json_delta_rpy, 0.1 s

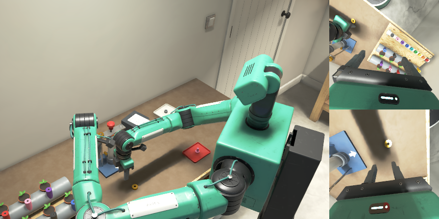R 559 27 107, 1 -1 -100, -83 56 -1, 44. L 584 242 350, 0 0 -100, 0 100 0, 110. Base. Camera 14 989 1346, 28 -74 -61, -91 -41 7

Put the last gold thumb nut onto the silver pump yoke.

{"right": {"position": {"x": -10.8, "y": -6.4, "z": -7.6}, "rotation": {"roll": -0.1, "pitch": 0.2, "yaw": 8.5}}}
